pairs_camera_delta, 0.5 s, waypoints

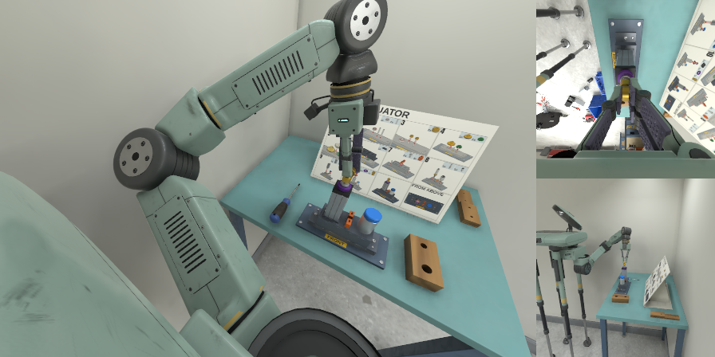R 178 -26 395, 23 81 54, 53 -57 62, 10. Base. Camera 483, 0 -73 -68

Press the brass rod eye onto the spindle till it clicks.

position x=+0 y=+2 z=-1 rotation rx=+0.1 ry=+0.0 rz=+0.0 grip=-10 | base forward=+0 left=+0 turn_left=+0.0
